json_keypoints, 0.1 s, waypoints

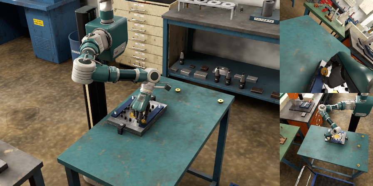R 455 -350 57, 1 1 -100, -8 -100 -1, 11, tips 14 28 124, 15 65 125, 7 44 68, -9 40 60, -21 40 54. Base. Camera 1051 -1425 993, -42 74 -53, 88 48 -3
{"arm": {"points": [454.7, -350.5, 177.5, 456.6, -334.4, 57.6, 454.1, -365.2, 57.4], "thumb": [13.8, 28.3, 123.9], "index": [15.3, 64.6, 124.7], "middle": [6.6, 43.9, 67.7], "ring": [-9.4, 40.2, 59.8], "little": [-20.9, 39.7, 54.3]}, "base": [0.0, 0.0, 0.000]}

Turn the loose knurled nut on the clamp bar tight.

{"arm": {"points": [456.1, -349.8, 176.6, 461.4, -341.1, 56.6, 449.5, -357.2, 56.5], "thumb": [16.6, 40.9, 120.8], "index": [16.9, 53.6, 121.3], "middle": [6.6, 43.9, 65.1], "ring": [-9.5, 40.2, 58.4], "little": [-20.9, 40.3, 52.4]}, "base": [-0.3, -0.4, 0.000]}
